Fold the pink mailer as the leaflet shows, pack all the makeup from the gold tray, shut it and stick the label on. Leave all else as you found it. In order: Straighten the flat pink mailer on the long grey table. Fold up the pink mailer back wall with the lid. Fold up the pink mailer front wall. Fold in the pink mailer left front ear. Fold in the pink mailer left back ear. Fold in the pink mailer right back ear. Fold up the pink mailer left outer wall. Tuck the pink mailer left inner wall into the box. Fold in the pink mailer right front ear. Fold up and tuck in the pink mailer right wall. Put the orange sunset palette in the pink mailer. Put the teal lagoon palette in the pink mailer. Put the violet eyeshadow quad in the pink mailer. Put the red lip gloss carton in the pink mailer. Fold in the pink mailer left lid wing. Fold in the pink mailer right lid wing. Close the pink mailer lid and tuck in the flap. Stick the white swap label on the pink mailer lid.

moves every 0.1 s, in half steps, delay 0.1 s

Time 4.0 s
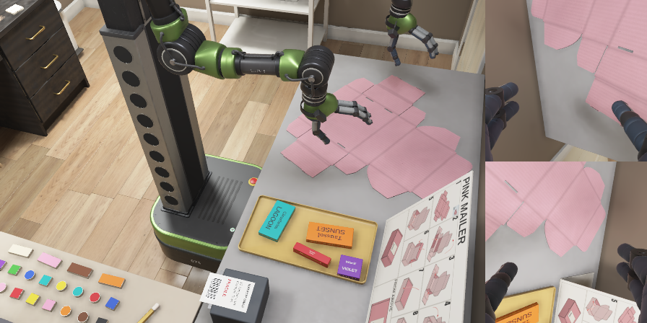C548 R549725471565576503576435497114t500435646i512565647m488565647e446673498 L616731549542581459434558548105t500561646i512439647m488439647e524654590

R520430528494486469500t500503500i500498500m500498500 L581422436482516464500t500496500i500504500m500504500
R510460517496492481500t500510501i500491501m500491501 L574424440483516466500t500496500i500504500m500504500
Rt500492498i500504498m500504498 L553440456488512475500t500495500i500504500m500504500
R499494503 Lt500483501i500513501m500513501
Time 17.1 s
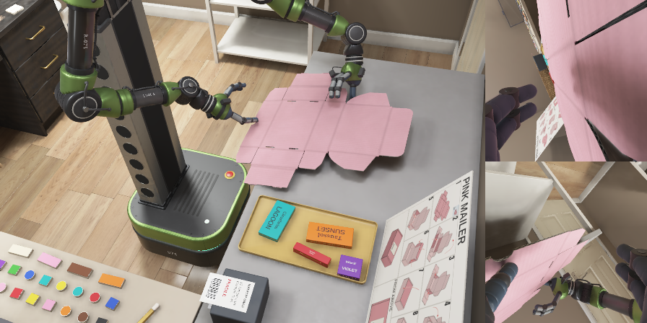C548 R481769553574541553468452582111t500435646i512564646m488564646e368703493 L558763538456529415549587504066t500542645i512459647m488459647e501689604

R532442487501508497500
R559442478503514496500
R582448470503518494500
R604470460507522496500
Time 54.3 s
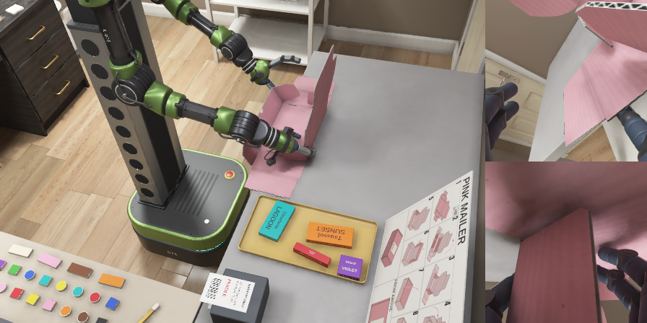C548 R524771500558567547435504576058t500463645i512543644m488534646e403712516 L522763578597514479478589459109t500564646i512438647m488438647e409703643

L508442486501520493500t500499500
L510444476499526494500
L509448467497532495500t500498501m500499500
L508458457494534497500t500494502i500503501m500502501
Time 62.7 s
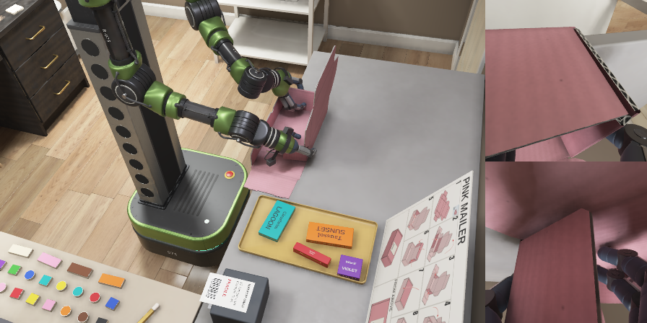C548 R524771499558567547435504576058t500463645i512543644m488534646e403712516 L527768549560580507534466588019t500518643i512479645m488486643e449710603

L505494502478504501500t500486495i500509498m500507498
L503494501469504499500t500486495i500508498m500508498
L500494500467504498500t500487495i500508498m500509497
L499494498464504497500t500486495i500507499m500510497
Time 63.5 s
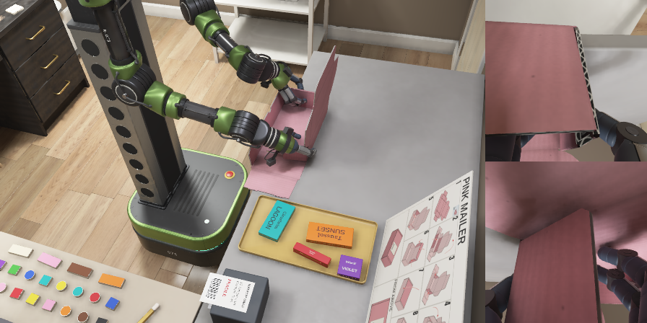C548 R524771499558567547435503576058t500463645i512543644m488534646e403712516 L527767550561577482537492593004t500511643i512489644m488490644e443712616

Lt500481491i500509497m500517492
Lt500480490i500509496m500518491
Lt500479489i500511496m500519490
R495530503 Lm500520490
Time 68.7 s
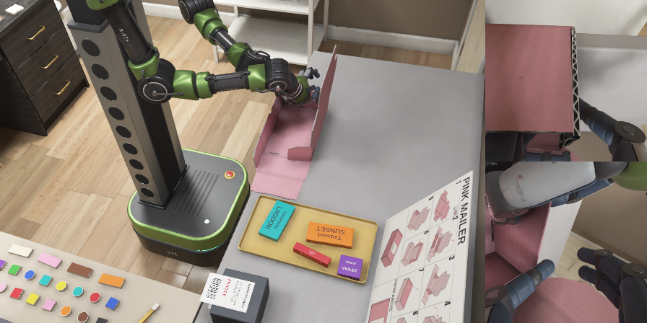C548 R538749547549541577478420556026t500478646i512521647m488521647e420710516 L527766550561577480537495593006t500512645i512488646m488490646e442712618

R490542503
R489550504t500495501
R489554504t500491503
R487550505t500485504 Lt500494498i500502500m500508496
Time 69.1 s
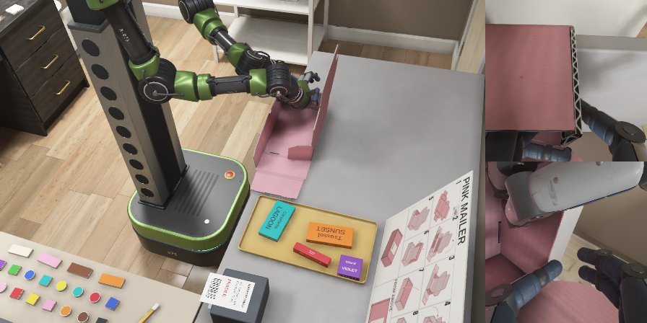C548 R538753546549540578476420556015t500489642i512521647m488521647e421710516 L527766550561577480537495593006t500512645i512488646m488491646e442712618

Rt500480506 Lt500493498m500509496
Rt500474509 Lt500492497i500503499m500510495
Rt500470510
Rt500467511 Lt500491497i500504499m500511495
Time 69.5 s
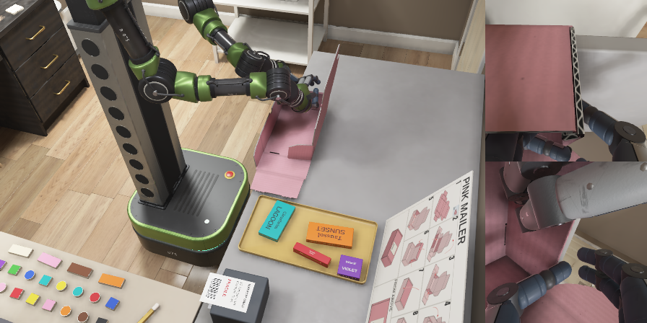C548 R538755546550539578476420556007t500497638i512521647m488521647e421710516 L527766550561577480537495593006t500512645i512488646m488491645e442712618

Rt500463511 Li500503499
Rt500460510
Rt500457510
Rt500454509
R487538505t500452509
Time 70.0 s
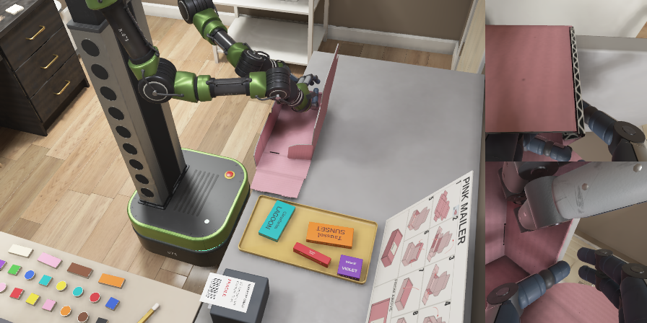C548 R538755546550539578476420555009t500495639i512521647m488521647e421710516 L527766550561577480537495593005t500512645i512488646m488491645e442712618

R487542505t500453508
R487544505
hold
R488544507
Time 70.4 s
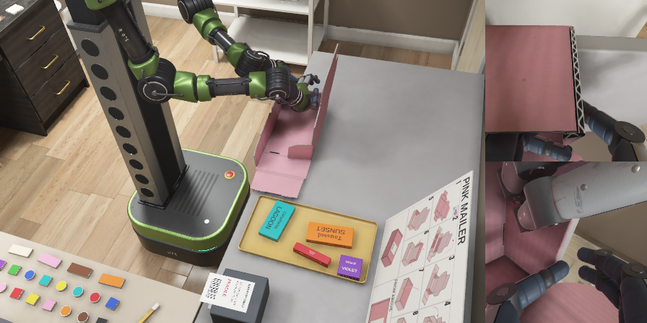C548 R538754546550539578475420555009t500495640i512521647m488521647e421710516 L526766550561577480537495593005t500512646i512488646m488491645e442712618

R503502501500500500500t500453509i500498500m500498500 L503502501
hold
Rt500454508
hold
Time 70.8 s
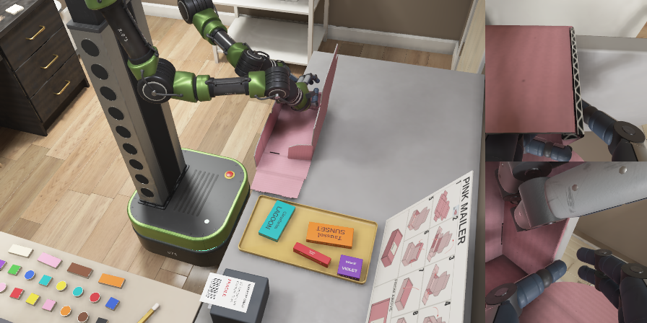C548 R538753546550538578475421555014t500489643i512520647m488520646e420710516 L527766550561576480537495593005t500512646i512488646m488491645e442712618

Ri500499500m500499500
hold
R499526498t500461503i500502500m500502500
R499532498
R499540498
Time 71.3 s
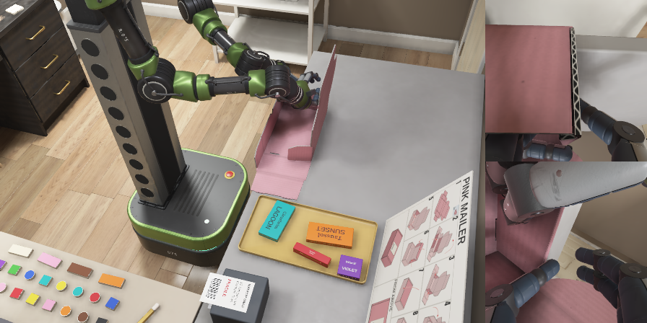C548 R538752547550537578474421555018t500484645i512519647m488519646e421710516 L527766550561576480537495593005t500512645i512488646m488491646e442712618

R499546498
R499550498
hold
hold
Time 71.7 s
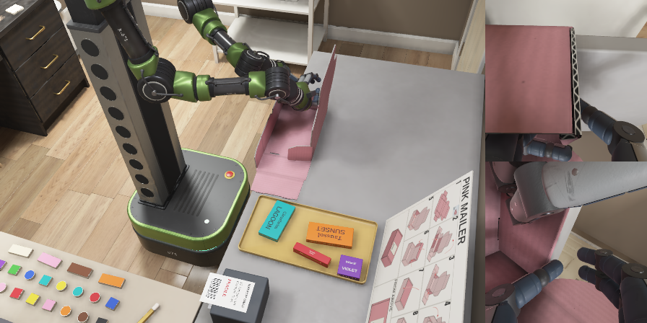C548 R539753546551537578473421555015t500489642i512521647m488521647e421710516 L527766550561576480537495593005t500512645i512488646m488491646e442712618

R503500501500500500500t500458506i500498500m500498500 L504502500
R503500501
hold
hold
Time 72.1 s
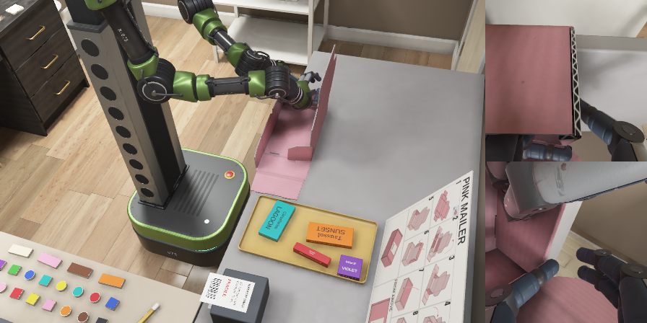C548 R539751546551536578473421555021t500481645i512520647m488520646e420710516 L527766550561576480537495593005t500512645i512488646m488491646e442712618

hold
Rt500468502 L501502497503498501500t500496499i500501500m500506498
L501500493507496501500t500499500i500501500m500501500
L502500492511494503500t500502500i500498500m500499500
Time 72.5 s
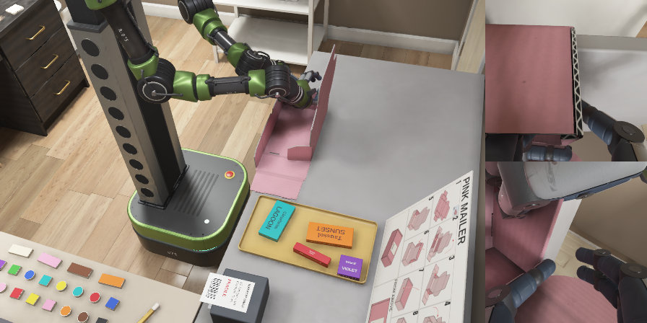C548 R539751547551536578472421555023t500479646i512519647m488519646e420710516 L527766550561577481537494593006t500512646i512488647m488491646e442712617

L504502495511494503500t500500499i500500499
Rt500470502 L506504499511494503500t500501500i500498500m500499500
L507504501511494503500t500502500i500497500m500497500
R502520499t500471502 Lt500506500i500494500m500493500
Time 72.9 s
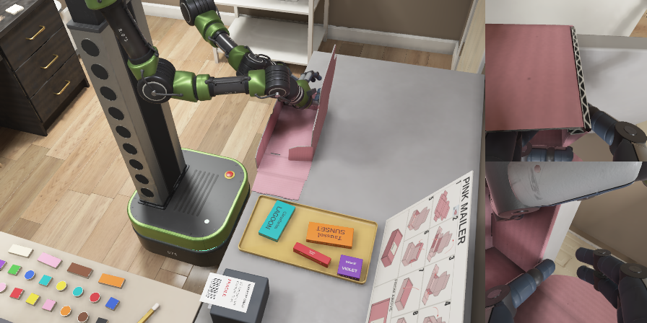C548 R539751546551536578472421555023t500479646i512519647m488519646e420710516 L527766550561578487534489593009t500514646i512487646m488489646e444712614

R501516497500500504500t500470502i500501500m500501500 L504502500505498502500m500492500
R487496482499504507500 Li500497500m500495500
R474474462497508511500t500468501i500503500m500503500 Lt500501500m500498501
R453464437497512515500i500502500m500502500
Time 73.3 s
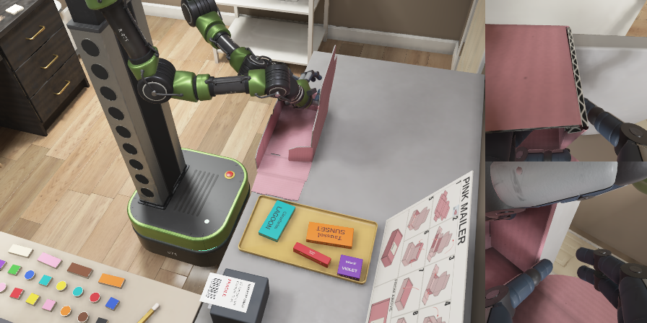C548 R539749545552537577474421555029t500473647i512520647m488520647e420710516 L528767550560579490533486593020t500519646i512481646m488482646e445712612

R436466419497516520500t500476499i500504500m500504500 L500498500498500501500t500502500i500499500m500498500
R424470405497520523500t500486498 L499486503490502510500
R418470404498524522500t500497498i500501499m500501499 L499468503480506521500t500504500i500496500m500496500
R412478405498530522500t500511498i500492497m500492497 L500456504470510528500
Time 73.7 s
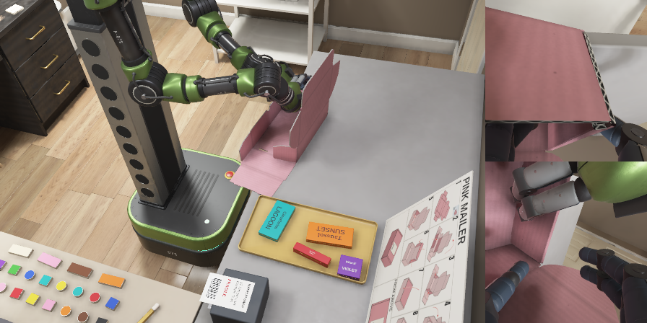C548 R530745532554544572487420558058t500448647i512523647m488523647e413711515 L528766549558581488534490594023t500521646i512480647m488480646e445712612

R407484408500534521500t500502499i500503500m500503500 L502450503466512533500t500504500i500496500m500496500
R406490410499540519500t500509500i500505501m500505501 L503442501464510534500i500498500m500498500
R403494412501542518500t500512500i500509502m500509502 L503436498465508536500
R401496413501544518500t500512500 L502434495467504535500
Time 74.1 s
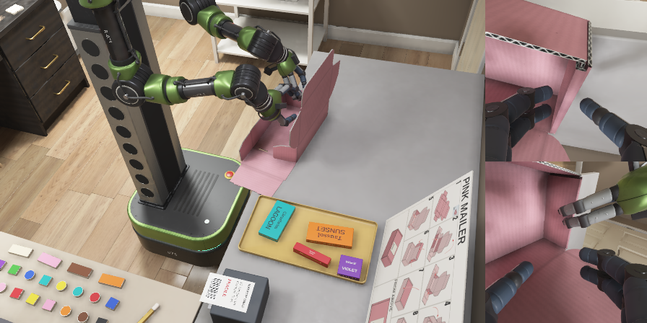C548 R516742517562550561507419559052t500455646i512524646m488524646e402712516 L528758549542586470538513591031t500525646i512477647m488476647e443712616

R402498415501546518500t500512500i500504500m500504500 L500438488468500534500
R405504420501546518500t500505499i500497499m500497499 L495448480468490532500
R410512429503546517500t500507498i500494498m500494498 L493460472469482531500
R416524440503546514500t500503499i500496499m500496499 L491472464471476530500
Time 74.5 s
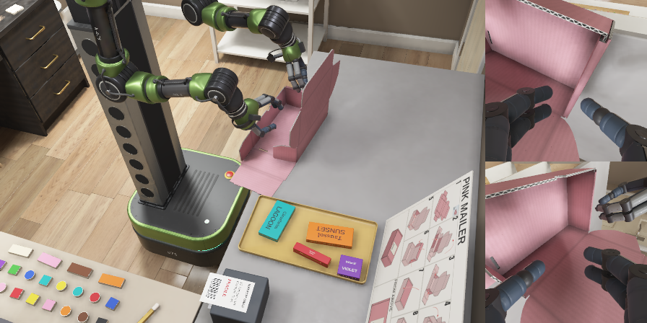C548 R499743502570557543532421552040t500469645i512526646m488526646e388711523 L528748546525585453530539587032t500525646i512476647m488476647e446712614

R420534451503548514500t500499500i500503500m500503500 L491482459472474532500
R427544460505548513500t500496501i500509501m500509501 L492494457475472533500
R437554469505546513500t500496501 L492504457475470533500
R454572480507544512500t500496501i500507501m500507501 L492514454477470533500
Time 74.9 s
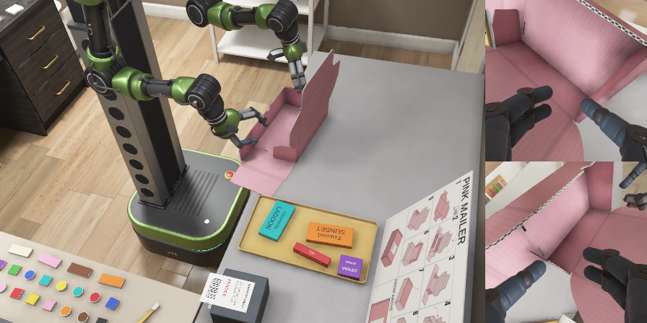C548 R488748495575561527548423541044t500468645i512529646m488529646e381709528 L526746540519581445512554584032t500525646i512476647m488476647e450711612

R468582488507542512500 L494522453479468532500
R482564496505530509500 L495532450482468533500
R490538499 L498546451486468533500i500499500m500499500
Rm500501500 L502566451494470533500
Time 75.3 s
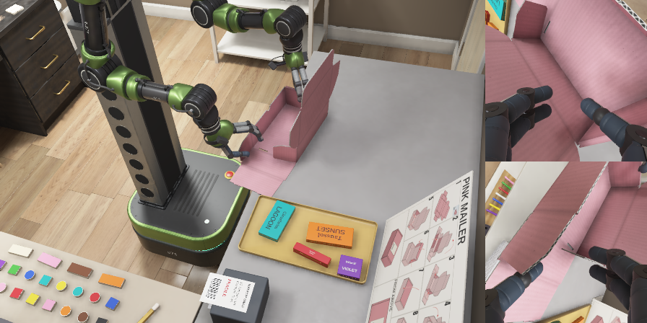C548 R484759492575564514560425527052t500465646i512534647m488534647e376707530 L525750532515578439487563577032t500525646i512476647m488476647e454710608

L505586456501472534500
L506596462507476528500
L503594473508480523500
L498580485
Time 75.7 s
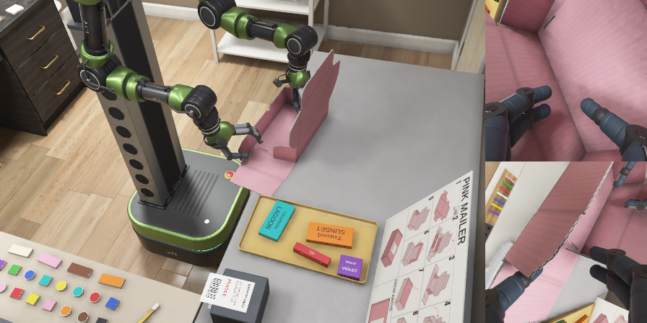C548 R483761492575565513561425526052t500465646i512534647m488534647e376707530 L526763524510580441465558573032t500525646i512476647m488476647e461708602

L493564495
L492540502
L494530501t500507502
Lt500512504
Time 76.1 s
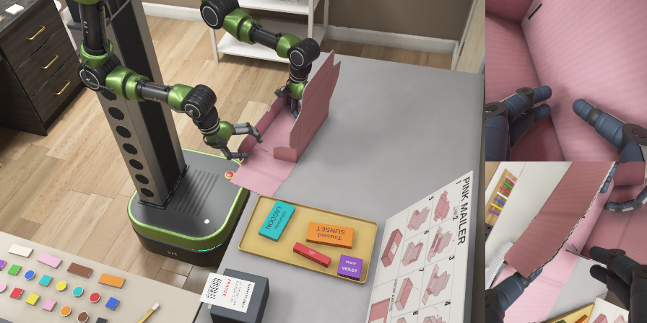C548 R483760492575565513560425527053t500464646i512534647m488534647e376707530 L526771524509582443459555573022t500515642i512476647m488476647e464707599

Lt500516506
Lt500519507
Lt500522507
Lt500524507
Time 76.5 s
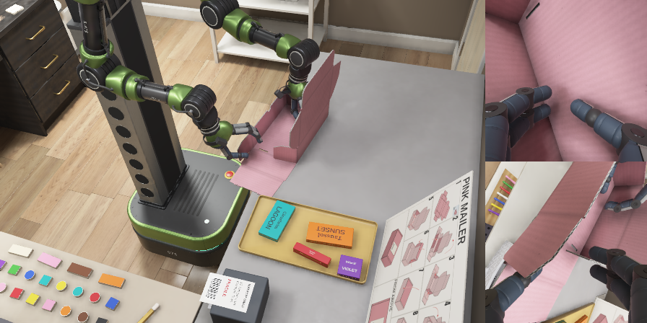C548 R483760492575565513560425527053t500464646i512534647m488534647e376707530 L526771524509582443459555573021t500514641i512476647m488476647e464707599

Lt500526507
R505502497 Lt500529507
Lt500530507
Lt500532507
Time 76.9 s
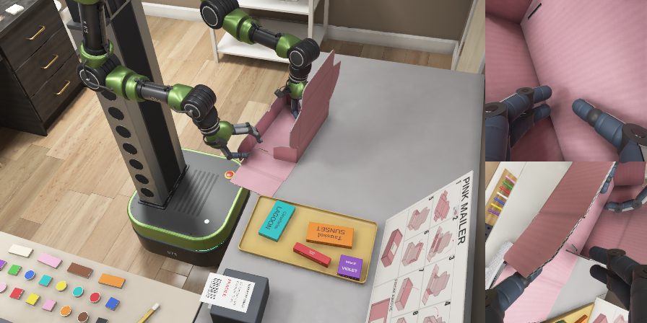C548 R483761492575565513560425527053t500464646i512534647m488534647e376707530 L526771524510582443460555573023t500516642i512476647m488476647e464707599

R503500498t500501499 Lt500533506
Lt500534505
Lt500534505
Lt500535504
R500490491500502500500 Lt500535504
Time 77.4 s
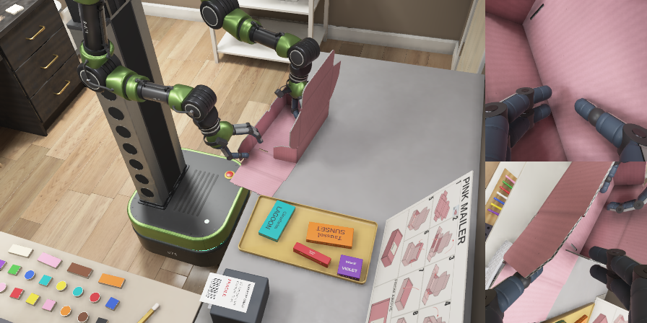C548 R483761492575565513560425526052t500465645i512534647m488534647e377708530 L526770524510582443460555573026t500518643i512476647m488476647e464707599

R497472479502504499500t500499501 Lt500536504
R487456473502506499500
R476448474502508499500 Lt500536503
R464454488500510500500 Lt500537503
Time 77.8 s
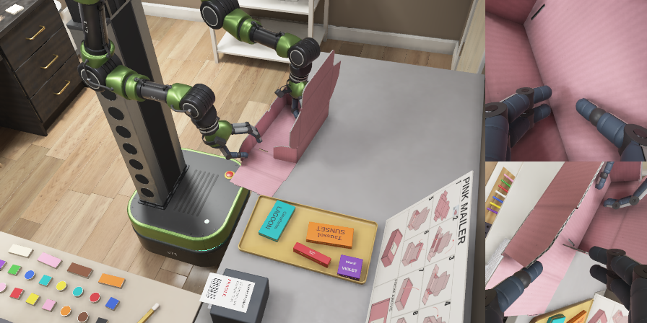C548 R483757490576564512560424525052t500464645i512534647m488534647e377708531 L526770523510582443460556573027t500520644i512476647m488476647e464707599

R454470508498512501500
R456490527498514501500 Lt500537503
R466510542498516501500
R483528551497518499500 Lt500537503
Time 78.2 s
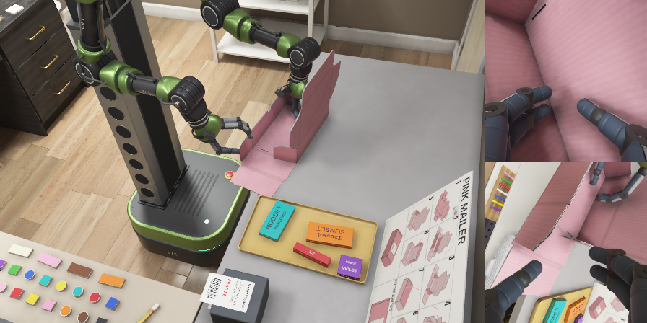C548 R476751490576564507562425522053t500464646i512534647m488534647e372705535 L526770523510582443460556573028t500521644i512476647m488476647e464706599

R498540554500520500500
R505540545500516500500
R507526528
hold
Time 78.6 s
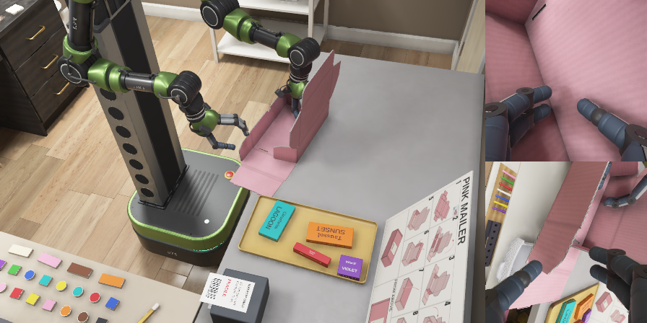C548 R474756498577564499564425516053t500464646i512534647m488534647e362702531 L526770523510582443460556573028t500521644i512476647m488476647e464706599

R505506504500502500500
hold
hold
hold
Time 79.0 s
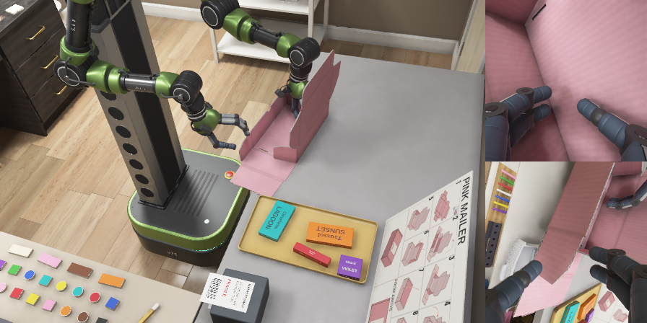C548 R474758499577564497564424514053t500464646i512534647m488534647e361702529 L526770523510582443460556573028t500521644i512476647m488476647e464706599

R523504496502486499500
R543508492503472498500
R553512484503460496500
R552512478503456496500
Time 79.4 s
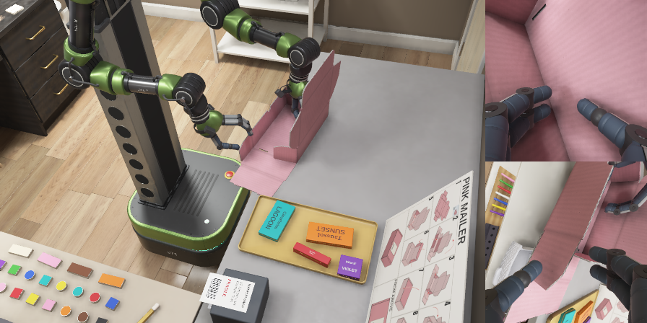C548 R479759499577563506561424521053t500464646i512534647m488534647e367704530 L526770523510582443460556573028t500521644i512476647m488476647e464706599

R549512477504454495500
R549510482504452495500
R549510489504452495500
R551510497504452495500
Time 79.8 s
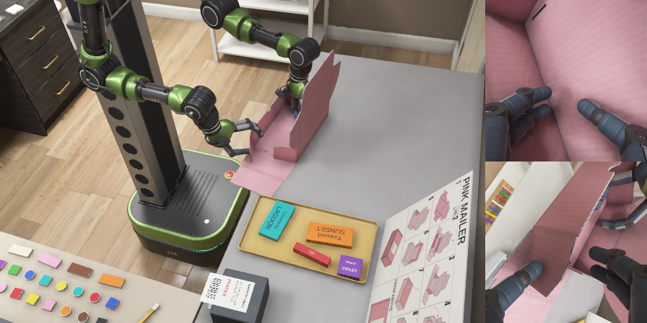C548 R485760497575561525553422532053t500464646i512534647m488534647e376707530 L526770523510582443460556573028t500521644i512476647m488476647e464706599

R549510505505452497500
R549510514503454498500
R551508529503462498500
R551506545502470499500
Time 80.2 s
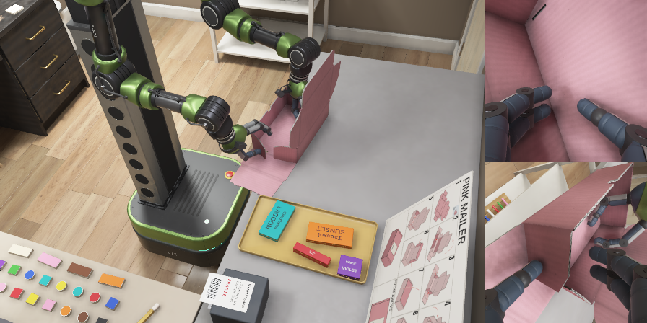C548 R493762499566559547541420544053t500464646i512534647m488534647e390711523 L526770523510582443460556573028t500521644i512476647m488476647e464706599

R541502562500476500500
R530502570500480500500t500501499
R512502574500480500500
R499502572500482500500
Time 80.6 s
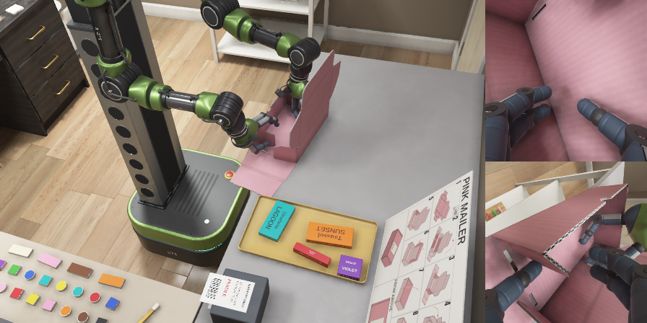C548 R498762509559559555535420549053t500464645i512534647m488534647e392711520 L527770523510582443460556573028t500521644i512476647m488476647e464706599

R493502552
R494502526t500501500
R503500494504510500500
R512500468507526501500
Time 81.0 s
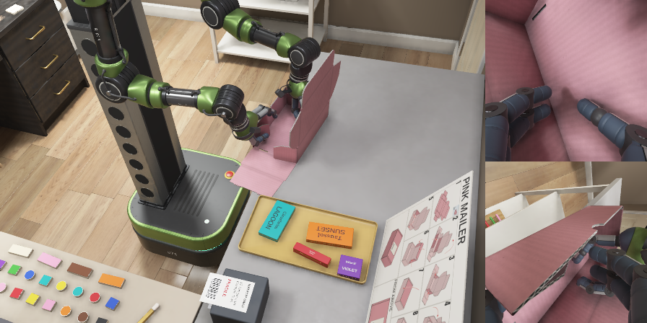C548 R497762515557559557533420550052t500465645i512534647m488534647e390711520 L526770523510582443460556573028t500521644i512476647m488476647e464706599

R512500452508538502500
R509500447508544502500t500500501
R503500448507546501500
R497500449507546501500
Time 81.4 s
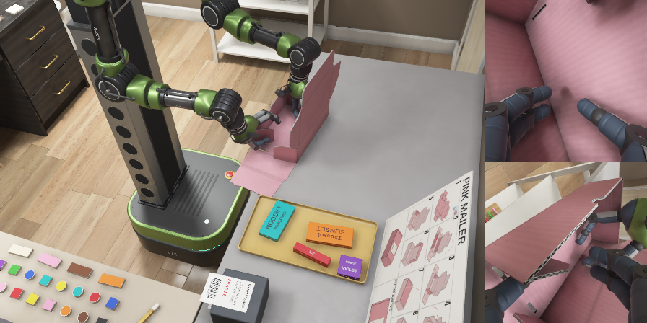C548 R499762507568557546543418538052t500465646i512534647m488534647e390711521 L527770523510582443460556573028t500521644i512476647m488476647e464706599

R490500453509546500500
R483502457509546500500
R478502462510546497500
R475500464510546497500t500497500i500503500m500503500
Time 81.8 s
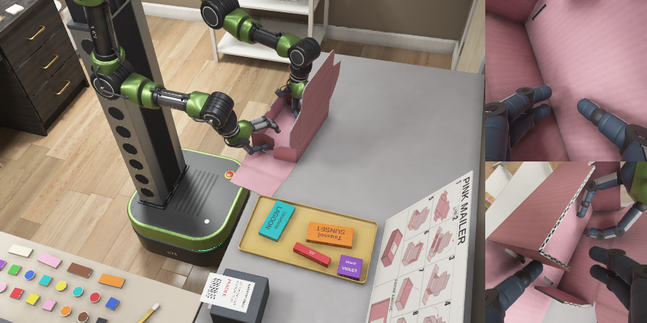C548 R497762501577555532549416524052t500465646i512534647m488534647e387710523 L527770523510582443460556573028t500521644i512476647m488476647e464706599

R469498474510546494500
R464496486512548493500t500496500i500504500m500503500
R460494495513548490500t500496500i500504500m500504500
R458494498515548489500i500504500
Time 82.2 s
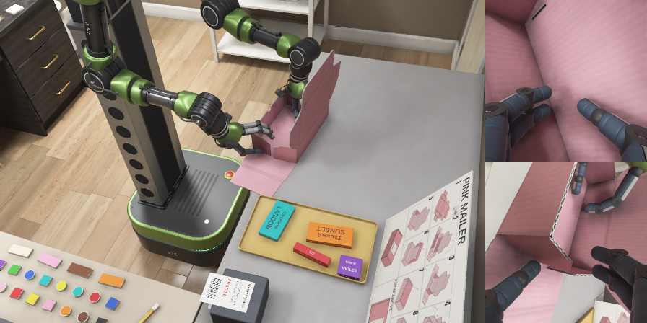C548 R491761496586550512550414503059t500461646i512537647m488537647e377708529 L526770523510582443460556573028t500521644i512476647m488476647e464706599

R458494498515548489500t500496500i500505500m500505500
R456496499514548488500t500496500
R456500499514548488500t500495500i500505500m500506500
R455502502513546486500m500504500
